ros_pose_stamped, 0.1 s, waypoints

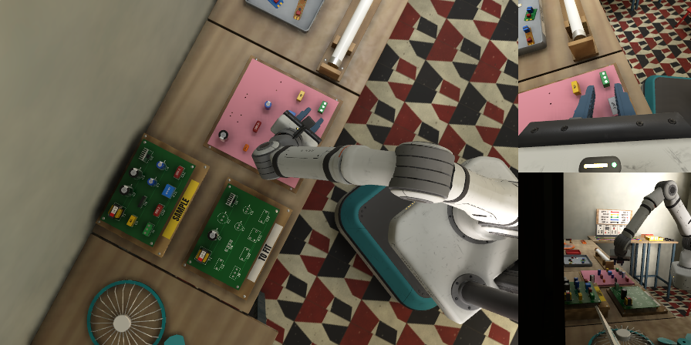R 502 191 67, 15 -72 -68, -98 -19 -1, 30. Camera 373 453 1430, 7 -5 -100, -61 -79 0
pose: {position: {x: 0.5015, y: 0.1912, z: 0.0668}, orientation: {x: 0.706, y: -0.583, z: 0.313, w: 0.250}}
gripper: {position: 0.0300}

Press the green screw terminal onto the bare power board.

pose: {position: {x: 0.5127, y: 0.1529, z: 0.0566}, orientation: {x: 0.756, y: -0.504, z: 0.349, w: 0.229}}
